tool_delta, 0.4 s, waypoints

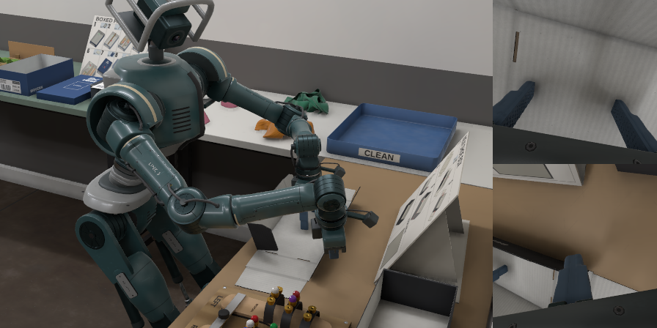R 217 767 1270, 16 91 38, 3 38 -92, 0. L 195 839 1581, 9 100 -3, -35 0 -94, 99. Base. Camera 853, 1 40 92, 100 -2 0

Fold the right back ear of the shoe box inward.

R480516550500501532501 L498499517500500500501 B500500500
